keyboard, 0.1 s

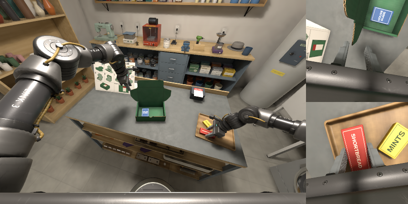R 389 679 336, -31 94 13, 40 0 92, 44. L -171 469 587, 17 98 14, 2 14 -99, 36. Base. Head 0 47. Camera 702, 0 73 68, 100 0 0

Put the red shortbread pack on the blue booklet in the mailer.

R> a2 r18 w1 x3
